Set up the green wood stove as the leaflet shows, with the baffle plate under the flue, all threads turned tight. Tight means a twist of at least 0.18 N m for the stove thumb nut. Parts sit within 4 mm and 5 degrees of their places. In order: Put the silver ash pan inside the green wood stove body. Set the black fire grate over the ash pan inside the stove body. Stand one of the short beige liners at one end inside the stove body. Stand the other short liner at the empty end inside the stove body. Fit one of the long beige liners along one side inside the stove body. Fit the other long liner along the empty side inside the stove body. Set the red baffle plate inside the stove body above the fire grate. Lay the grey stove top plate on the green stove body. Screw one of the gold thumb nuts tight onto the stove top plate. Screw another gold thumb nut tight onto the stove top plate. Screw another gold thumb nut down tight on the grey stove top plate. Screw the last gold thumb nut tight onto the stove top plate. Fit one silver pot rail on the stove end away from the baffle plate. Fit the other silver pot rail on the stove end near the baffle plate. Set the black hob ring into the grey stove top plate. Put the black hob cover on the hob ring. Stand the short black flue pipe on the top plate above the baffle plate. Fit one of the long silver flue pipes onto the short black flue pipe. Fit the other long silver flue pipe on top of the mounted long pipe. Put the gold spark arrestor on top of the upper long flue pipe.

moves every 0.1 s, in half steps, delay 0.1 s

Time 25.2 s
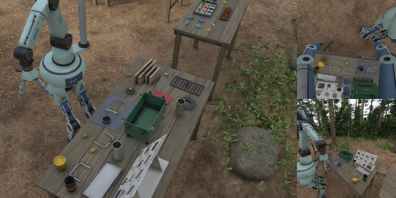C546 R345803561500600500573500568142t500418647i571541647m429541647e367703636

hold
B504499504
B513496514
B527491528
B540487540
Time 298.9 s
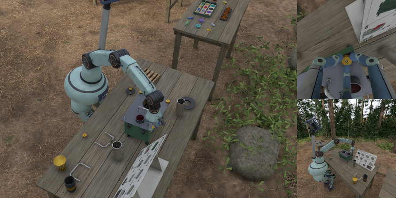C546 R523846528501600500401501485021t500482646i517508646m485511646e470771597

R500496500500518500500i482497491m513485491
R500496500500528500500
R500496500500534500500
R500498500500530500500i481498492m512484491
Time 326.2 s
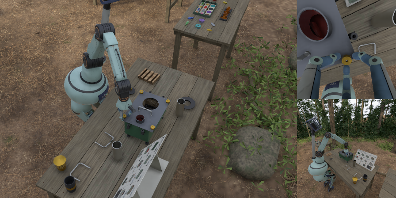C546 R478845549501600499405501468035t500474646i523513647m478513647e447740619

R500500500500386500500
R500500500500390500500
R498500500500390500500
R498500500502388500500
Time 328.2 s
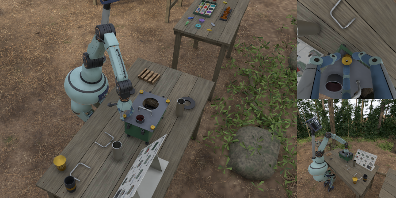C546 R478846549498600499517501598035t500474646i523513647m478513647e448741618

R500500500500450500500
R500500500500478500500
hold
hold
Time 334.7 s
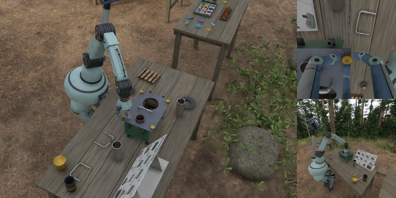C546 R478845549499600499441501581035t500475646i523513647m478513647e448740619

R500500500500424500500
R500500502500402500500
R500500502500394500500
R500500500500390500500
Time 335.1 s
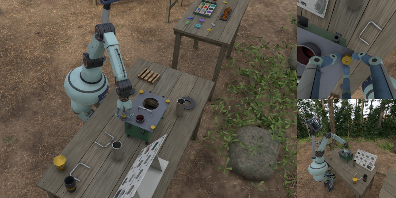C546 R478845549500600499405501532035t500475646i522513647m478513647e447740619

R500500500500390500500
R500500500500388500500
R498500500500388498500
R498500500500392498500
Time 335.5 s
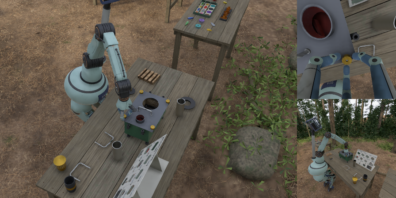C546 R478845549501600499408501461035t500475646i522513647m478513647e447740619

R500500500500390500500
R500500500500392500500
R500502500500390500500
R500500500500390500500
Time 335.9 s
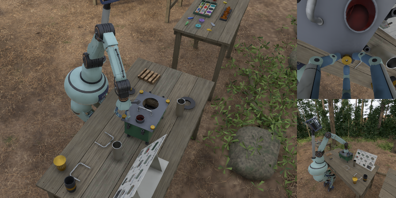C546 R478845549502600501474501403035t500475646i522513647m478513647e447740618

R500500500500390500500
R500500500500392500500
R500500500500392500500
R500500498500388500500
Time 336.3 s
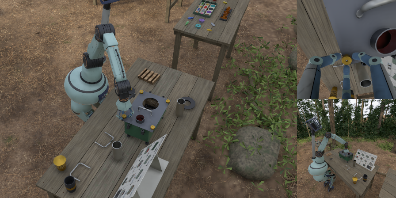C546 R478845549501600502553501415035t500475646i522513647m478513647e447741618

R500500498500388500500
R500500500500390500500
R500500500500392500500
R500500500500394502500
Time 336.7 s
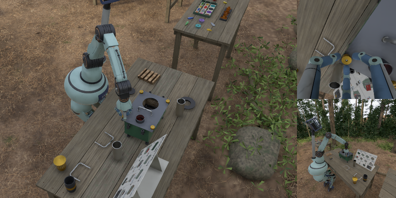C546 R478845549500600502596501471035t500475646i522513647m478513647e448741617

R500500500500414502500
R500500500500436500500
R500500500500466500500
R500500500500490500500
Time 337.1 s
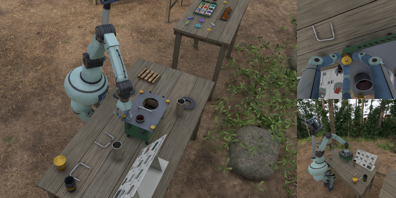C546 R478845549498600501594501535035t500475646i522513647m478513647e448741618

hold
hold
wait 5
R500504498t500504501i496497500m505497500
R498506498
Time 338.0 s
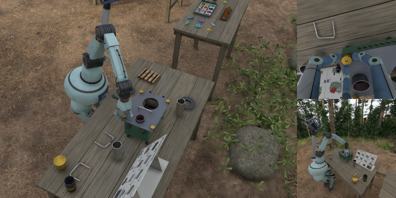C546 R478845549498600501592501539035t500475646i522513647m478513647e448741617

Rt500504500i496497500
R500502500500504500500t500506500i496497500m505497500
R500500500500522500500t500506500i499500500m505497500
R500500500500546500500m501500500
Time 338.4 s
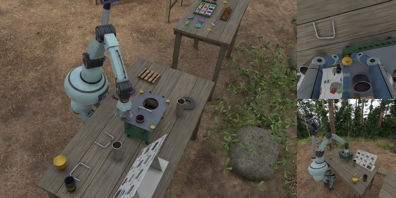C546 R478846548498600501593501536024t500481647i518510647m483510647e448741617

R500500502500574500500t500503499i495498498m505497498
R500500502500598500500t500507496i488494495m510493494
R500500500500606500500t500510494i484492492m514491492
R500500500500610500500t500511494i484492492m515490491
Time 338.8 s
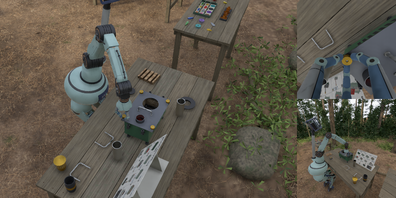C546 R478846549499600502599501488023t500482647i518510647m484510647e448741617

R500500500500610500500t500512494i483492491m516490491
R500498500500610500500t500513494i483491491m517490491
R500498500500610500500
R502498500500610500500
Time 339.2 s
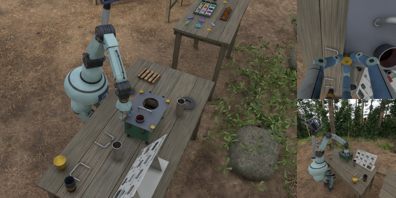C546 R478846549500600502559502420021t500482646i517509646m484509646e448741617

R502498500500608500500
R502498500498610500500
R502498500498606500500
R502498500500608500500
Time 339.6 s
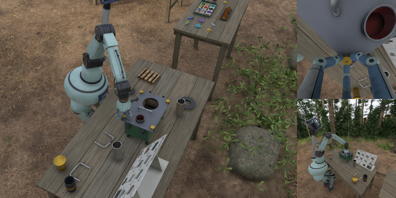C546 R478846549502600501482501402021t500482646i517509646m484509647e447741618

R502498498500610500500
R500498498500612500500
R500498498500610500500i483493492
R500498498500606500500i481495491m515488490
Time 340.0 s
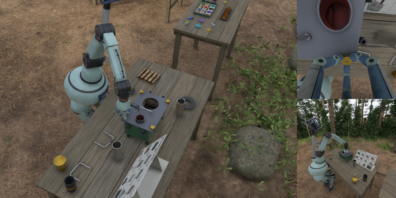C546 R478846549502600499411501455021t500482646i518506646m485511647e447740618

R500500498500598500500
R500498498500586500500i480500492m513482490
R500498498500570500500i480501492m511481491
R500500500500560500500i480502493m510478491
